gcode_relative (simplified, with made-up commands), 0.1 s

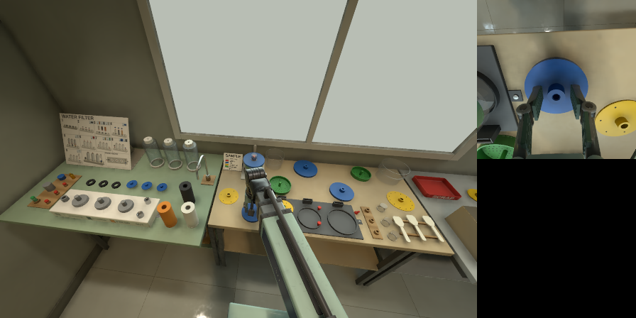R 533 179 30, 0 0 -100, 0 100 0, 42. Base. Camera 38 181 801, 73 9 -67, 13 -99 0

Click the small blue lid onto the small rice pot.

G91 G1 X0.0 Y0.0 Z0.0 A0.0 B0.0 C0.0 S12.1
